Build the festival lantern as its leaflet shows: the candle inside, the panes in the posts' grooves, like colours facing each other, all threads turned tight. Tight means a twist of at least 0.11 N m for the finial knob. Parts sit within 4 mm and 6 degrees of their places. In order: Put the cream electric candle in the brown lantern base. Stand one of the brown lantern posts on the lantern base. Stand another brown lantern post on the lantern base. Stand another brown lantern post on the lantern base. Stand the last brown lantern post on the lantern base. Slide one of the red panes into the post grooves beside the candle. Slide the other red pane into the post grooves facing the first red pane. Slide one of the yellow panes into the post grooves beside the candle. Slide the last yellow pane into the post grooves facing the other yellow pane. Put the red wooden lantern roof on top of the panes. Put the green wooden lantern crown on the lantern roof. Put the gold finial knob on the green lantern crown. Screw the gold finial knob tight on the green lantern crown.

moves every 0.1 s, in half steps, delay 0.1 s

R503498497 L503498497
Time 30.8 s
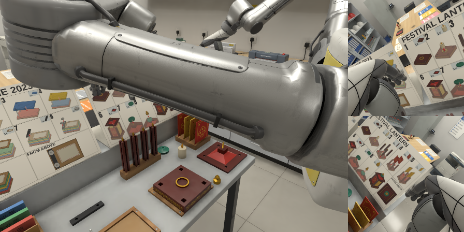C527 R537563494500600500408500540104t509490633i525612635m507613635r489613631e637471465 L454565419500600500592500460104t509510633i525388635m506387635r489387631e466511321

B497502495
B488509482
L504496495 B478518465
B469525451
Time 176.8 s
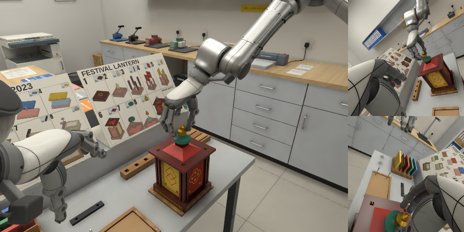C527 R504587399500600500411500455035t514526634i526576636m506576635r489543571e601494434 L459572328508594533478534409104t509510633i525388635m506387635r489387631e487520214

R506498500500468500500e505578546
R504498498500468500500
R504500498501466498500
R503500500501442498500
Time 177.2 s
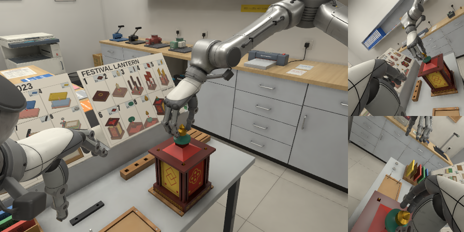C527 R504587399500600500425500434035t514526634i526576636m506576635r489543571e602509442 L459572329508594533478534409104t509510633i525388635m506387635r489387631e488520214

R503500500500414500500e451598511
R502500501498398499500
R500498500498394499500e412570468
R501500498500396497500
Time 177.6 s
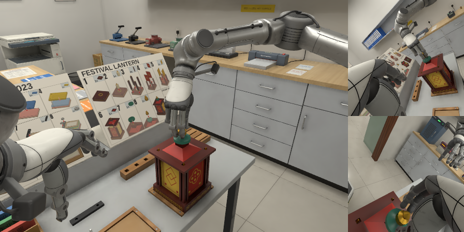C527 R504587399499600500486500401035t514526634i526576636m506576635r489543571e590527441 L459572329508594533478534408104t509510633i525388635m506387635r489387631e488520214

R503498497501398498500e407534440
R504500498501412498500
R503498500503430497500e434498442
R504500501504460498500
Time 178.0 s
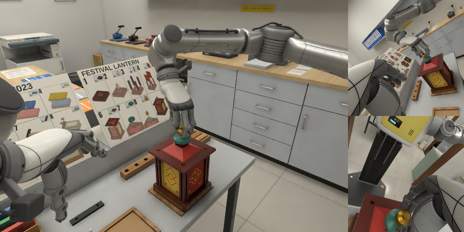C527 R504587399499600498550499413035t514526634i526576636m506576635r489543571e574531430 L459572329508594533478534408104t509510633i525388635m506387635r489387631e488520214

R503498500504486498500
hold
hold
Rt500501500i500498500m501499500
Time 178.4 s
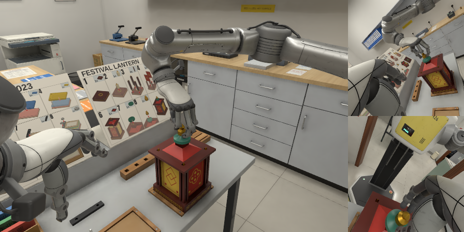C527 R504587399500600499556499417035t514526634i526576636m506576635r489543571e572531429 L459572329508594533478534409104t509510633i525388635m506387635r489387631e488520214

Rt501505500i500494500m501495500
Rm500492500
Rt501504500i500494500m500495500
Rt501504500i500495500m500495500
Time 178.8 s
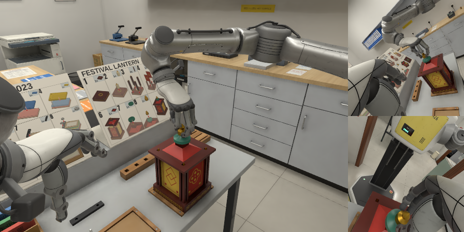C527 R504587399500600500555500417024t515530634i526570636m507570635r489543571e572530428 L459572329508594533478534409104t509510633i525388635m506387635r489387631e488520214

hold
Rt500503499i499498499m500499499
Rt501515495i498492497m499494497r500501498
Rt502525491i498487496m499489495r500500497
Rt503528489i498485495m499487494r500500497e496520499
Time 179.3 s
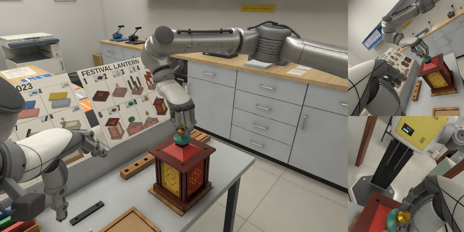C527 R504587399500600500555500417017t516533633i526567635m506567634r489544569e572531428 L459572329508594533478534409104t509510633i525388635m506387635r489387631e488520214

Rt502528489i497484494r500500497e496540502
Rt502528489m500487494r500500497e496554502
Rt502525491i497485495m500488496r500501497e496554499
R503500500502518501500t502524491i498486495m500489496r500501497
